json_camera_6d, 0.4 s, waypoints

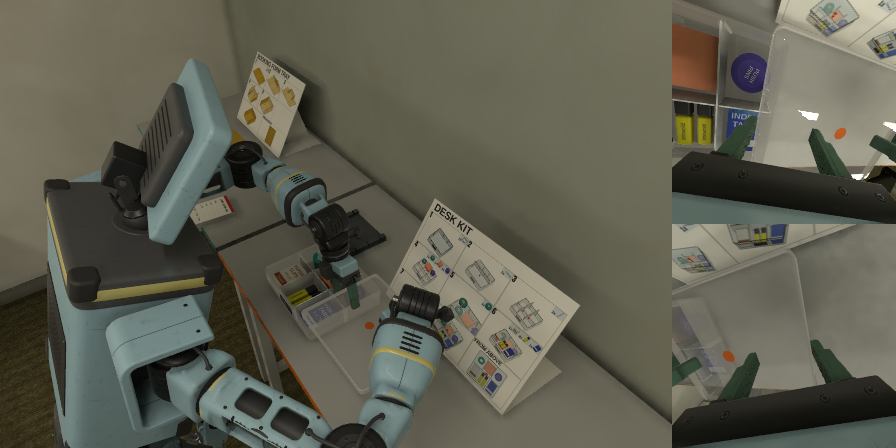R 131 278 1053, -8 61 79, 53 70 -48, 72. L 24 176 1187, 20 86 47, 51 32 -80, 72. Base. Camera 1012, -6 -76 -65
{"right": {"position": [0.131, 0.278, 1.053], "rotation": [0.844, -0.378, 0.379, 0.529, 0.699, -0.482], "gripper": 0.072}, "left": {"position": [0.024, 0.176, 1.187], "rotation": [0.839, -0.394, 0.377, 0.508, 0.317, -0.801], "gripper": 0.072}, "base": [0.000, 0.000, 0.000]}

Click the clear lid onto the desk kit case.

{"right": {"position": [0.080, 0.232, 1.114], "rotation": [0.843, -0.380, 0.381, 0.530, 0.707, -0.468], "gripper": 0.070}, "left": {"position": [-0.022, 0.132, 1.244], "rotation": [0.840, -0.390, 0.378, 0.505, 0.306, -0.807], "gripper": 0.070}, "base": [0.000, 0.000, 0.000]}
